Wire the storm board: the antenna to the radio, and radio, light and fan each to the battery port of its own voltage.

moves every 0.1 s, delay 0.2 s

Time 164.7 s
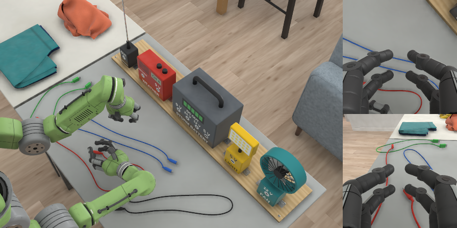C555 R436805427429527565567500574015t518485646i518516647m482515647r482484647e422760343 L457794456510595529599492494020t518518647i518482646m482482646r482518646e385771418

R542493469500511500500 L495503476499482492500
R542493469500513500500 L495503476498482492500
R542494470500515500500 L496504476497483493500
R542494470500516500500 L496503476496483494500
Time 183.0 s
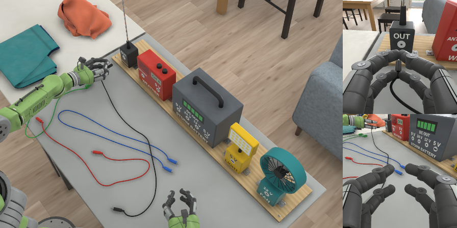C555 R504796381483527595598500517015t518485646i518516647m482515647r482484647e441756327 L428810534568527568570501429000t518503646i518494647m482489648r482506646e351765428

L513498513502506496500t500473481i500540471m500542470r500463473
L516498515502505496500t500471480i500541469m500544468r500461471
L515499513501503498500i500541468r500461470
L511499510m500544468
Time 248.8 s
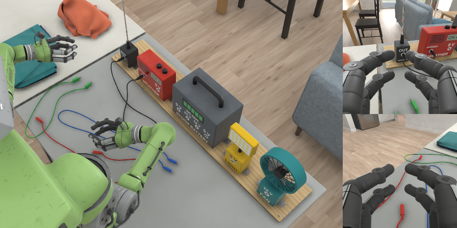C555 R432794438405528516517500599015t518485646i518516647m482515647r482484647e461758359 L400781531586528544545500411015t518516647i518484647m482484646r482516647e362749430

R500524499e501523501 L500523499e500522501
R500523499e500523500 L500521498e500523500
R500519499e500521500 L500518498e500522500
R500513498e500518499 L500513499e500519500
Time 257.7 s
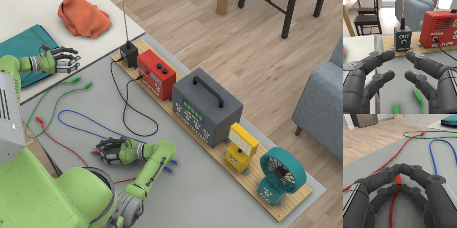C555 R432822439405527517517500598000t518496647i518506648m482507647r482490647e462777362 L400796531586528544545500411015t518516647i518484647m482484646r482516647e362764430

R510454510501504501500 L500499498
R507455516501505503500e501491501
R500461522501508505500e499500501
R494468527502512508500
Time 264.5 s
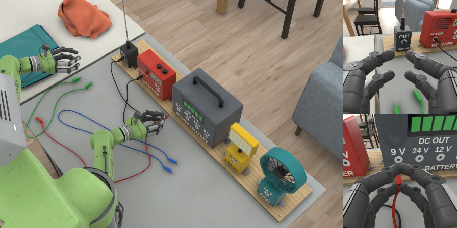C555 R487809466577527558560500420000t518496646i518506648m482507647r482490647e450774355 L400796531586528544545500411015t518516647i518484647m482484646r482516647e362764429

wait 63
R508500504502501498500
R516500509504502496500t500528481i500458468m500458469r500543470
R518499511504502496500t500530480i500456466m500456467r500544468
R516500510502501497500t500530479i500456465m500456466r500544467
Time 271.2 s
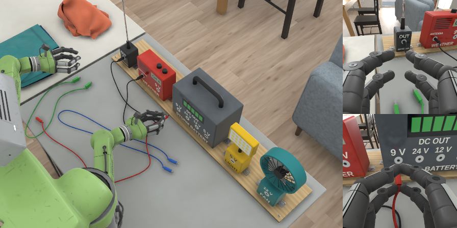C555 R490809467578525558559500420000t518496646i518506648m482507647r482490647e450775358 L400796531586528544546500411015t518516647i518484647m482484646r482516647e362764429

R512499507501500499500
R509499505
R507499504
R506499503
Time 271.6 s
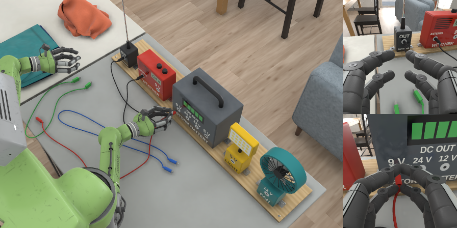C555 R496809472580521557558501419000t518497646i518506648m482507647r482491647e451776361 L400796531586528544546500411015t518516647i518484647m482484646r482516647e362764429

Re501507502 Le500499501
hold
hold
hold
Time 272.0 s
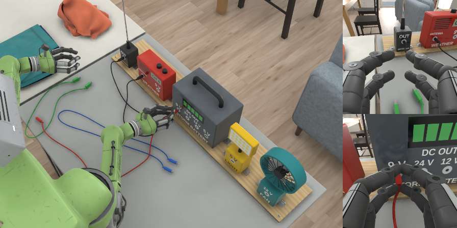C555 R497809473579521557558501419000t518497646i518506648m482507647r482491647e451778362 L399796531586528544546500411015t518516647i518484647m482484646r482516647e362764429

hold
hold
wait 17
R505499502
R507499504
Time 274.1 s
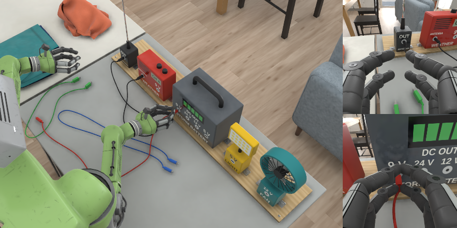C555 R497809473579521557558501419000t518497646i518506648m482507647r482491647e451778362 L399796531586528544545500411015t518516647i518484647m482484646r482516647e362764429

R507499504
R508499504r500544468
hold
R508499503501501499500
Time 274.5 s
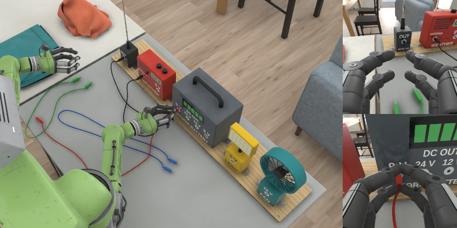C555 R498809474579521557559501419000t518497646i518506648m482507647r482491647e451778363 L399796531586528544546500411015t518516647i518484647m482484646r482516647e362764429

hold
hold
hold
hold
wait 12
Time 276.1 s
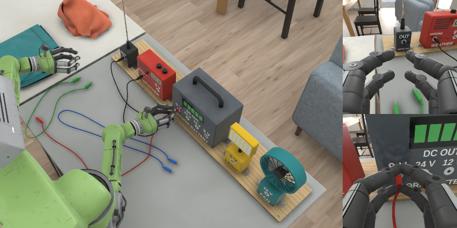C555 R498809474579522557559501419000t518497646i518506648m482507647r482491647e451778363 L399796531586528544545500411015t518516647i518484647m482484646r482516647e362764429

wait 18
R510500503
R511500503
R511500504
R510499503
hold
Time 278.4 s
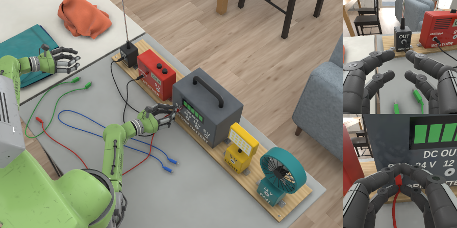C555 R499809474579521558559501419000t518497646i518506648m482507647r482491647e452778364 L399796531586528544546500411015t518516647i518484647m482484646r482516647e362764429

hold
hold
R510499503
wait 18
R508499502
R506500500
R504500499
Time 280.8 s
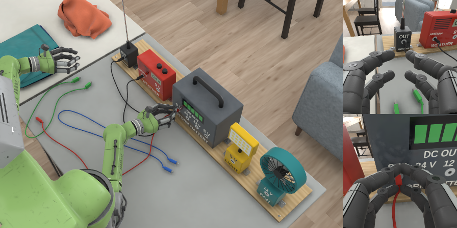C555 R499809474579522558559501419000t518497646i518506648m482507647r482491647e452778363 L399796531586528544545500411015t518516647i518484647m482484646r482516647e362764429

R503500497
R503500497
R502500497
hold
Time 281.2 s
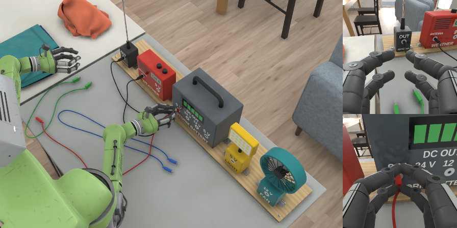C555 R499809474579521558559501419000t518497646i518506648m482507647r482490647e452778363 L400796531586528544545500411015t518516647i518484647m482484646r482516647e362764429

hold
hold
hold
hold
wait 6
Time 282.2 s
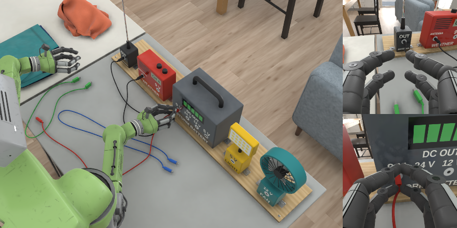C555 R499809474579520557558501419000t518497646i518506648m482507647r482490647e451778363 L400796531586528544545500411015t518516647i518484647m482484646r482516647e362764429

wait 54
R500499499500500500500
hold
hold
hold
hold
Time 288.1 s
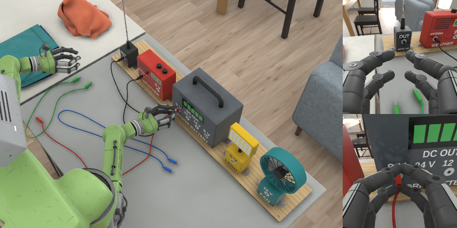C555 R498809474579520558559501419000t518497646i518506648m482507647r482491647e451778363 L400796531586528544545500411015t518516647i518484647m482484646r482516647e362764429

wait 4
Rt500524484i500462472m500462473r500539474
Rt500508494i500482488m500481489r500520489
Rt500492499i500504497m500503498r500499498
Rt500489500i500510499m500509499r500494499
Rt500491501m500510499r500494499
Rm500507500r500494500
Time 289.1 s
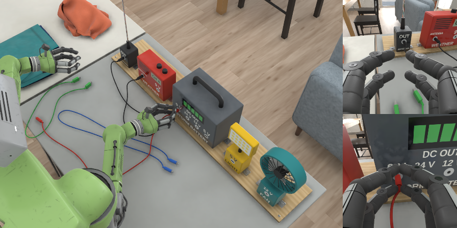C555 R499809474579520557558501419003t518490645i518508645m482510646r482488646e451778363 L400796531586528544545500411015t518516647i518484647m482484646r482516647e362764429

Rm500502501r500498501
hold
Rr500501500
hold
hold
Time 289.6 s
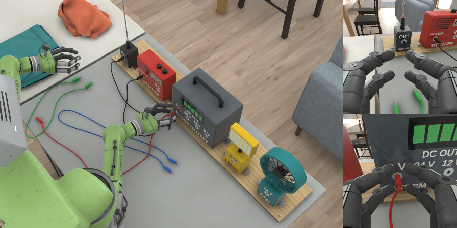C555 R498809474579520557558501419014t518485646i518515646m482516647r482484647e451778363 L400796531586528544545500411015t518516647i518484647m482484646r482516647e362764429

R489499493500499501500
R476497488501497501500
R466494486501494501500
R461492488501492502500
R463495498502489502500
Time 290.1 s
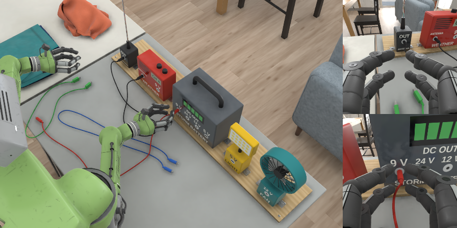C555 R491809471577521560561502421014t518485646i518515646m482516647r482484646e450778357 L400796531586528544545500411015t518516647i518484647m482484646r482516647e362764429

R467497510503487500500
R467493520504485498500
R465487525505483498500
R463485525505482498500
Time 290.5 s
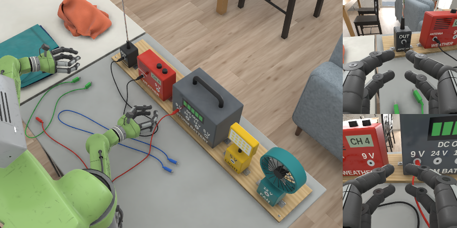C555 R475806472566520573574505433014t518485646i518515646m482516647r482484646e449778353 L400796531586528544545500411015t518516647i518484647m482484646r482516647e362764429

R461486523505481498500
R459487521505481498500
R458489519505481498500
R457491516504481498500
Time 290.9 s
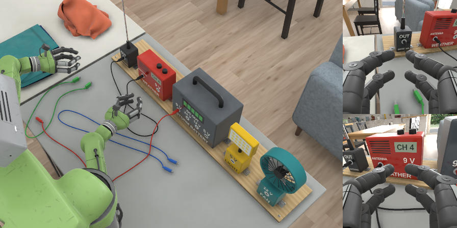C555 R458800484544512589589506455014t518485646i518515646m482516647r482484646e448779355 L400796531586528544546500411015t518516647i518484647m482484646r482516647e362764429

R456492514504481499500
R455494511503480499500
R454496509503480498500
R454498506502480498500
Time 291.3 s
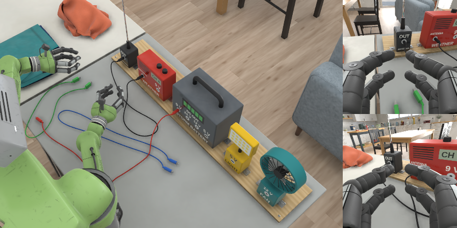C555 R441797491522506597597506477014t518485646i518515646m482516647r482484646e447780356 L400796531586528544546500411015t518516647i518484647m482484646r482516647e362764429

R453500503501480499500
R453501500501480499500
R454503497500481498500
R455505495500481498500
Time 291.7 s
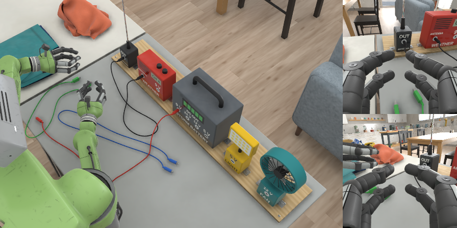C555 R417797494490503599599504510014t518485646i518515646m482516647r482484646e446783359 L400796531586528544546500411015t518516647i518484647m482484646r482516647e362764429

R456506493499480498500
R457506489498480498500
R459505487498481497500
R461505484497481497500
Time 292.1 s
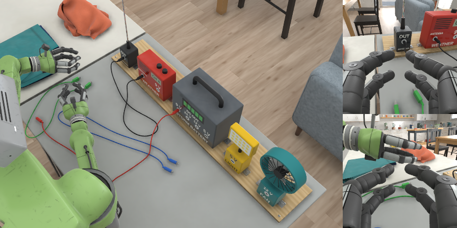C555 R396799492463505593593501537014t518485646i518515646m482516647r482484646e444783362 L400796531586528544546500411015t518516647i518484647m482484646r482516647e362764429

R463504482496481496500
R466505480495481495500
R470506479494482495500
R476508479493485495500
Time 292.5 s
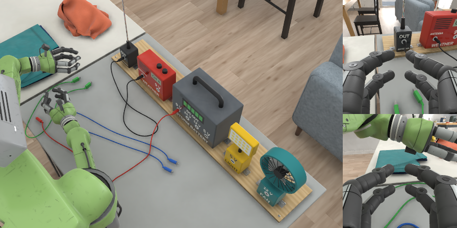C555 R379802484440512579579499561014t518485646i518515646m482516647r482484646e443779364 L400796531586528544546500411015t518516647i518484647m482484646r482516647e362764429

R482510480493487494500
R488511484495490495500
R493509489496493496500
R497505494
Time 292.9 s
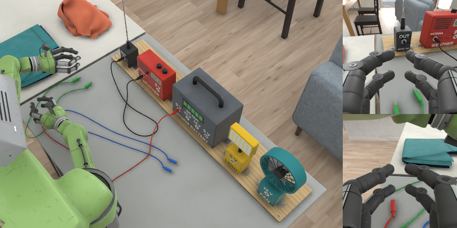C555 R368806475426524563565500576014t518485646i518515646m482516647r482484646e442775366 L400796531586528544545500411015t518516647i518484647m482484646r482516647e362764429

R500501497
hold
hold
hold
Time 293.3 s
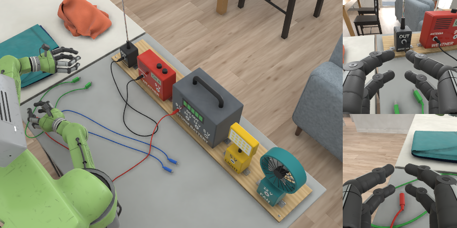C555 R367808473424527559561500579014t518485646i518515646m482516647r482484646e442774366 L400796531586528544545500411015t518516647i518484647m482484646r482516647e362764429

hold
R502512500
R503524500
R503529499
R502527499
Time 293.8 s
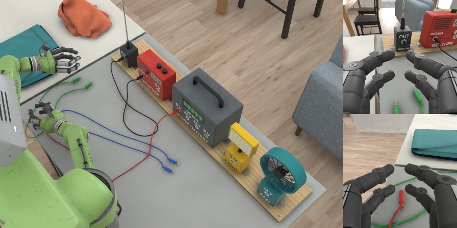C555 R368814474424527559561500579014t518485646i518515646m482516647r482484646e442777367 L400796531586528544546500411015t518516647i518484647m482484646r482516647e362764429

R501521499
R500513499
R500506499
hold
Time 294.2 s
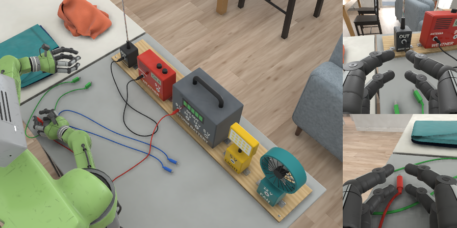C555 R368823474424527559562500579014t518485646i518515646m482516647r482484646e442782368 L400796531586528544546500411015t518516647i518484647m482484646r482516647e362764429

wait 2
Rt500505500i500496500m500494500r500505500
hold
Rt500505500i500496500m500494499r500505500
Rt500505500i500495500m500493499r500505500
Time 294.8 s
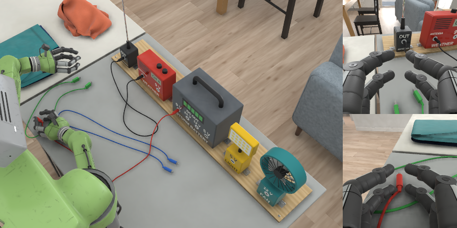C555 R368823474424527559562500579010t518487646i518514646m482514647r482486647e442782368 L400796531586528544545500411015t518516647i518484647m482484646r482516647e362764429

Rt500505500m500493499r500505500
Rt500505500i500495500r500505500
Rt500505500i500495500m500499499r500506499
Rt500505500i500495500r500502499
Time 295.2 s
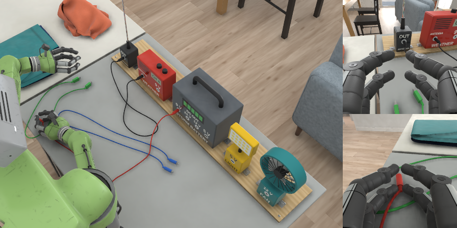C555 R368823474424527559562500579000t518493647i518509646m482511648r482490647e442782368 L400796531586528544545500411015t518516647i518484647m482484646r482516647e362764429

Rt500505500i500494500
Rt500505499i500492499
Rt500506497i500491496m500492497r500508497
Rt500514493i500480490m500481492r500519492
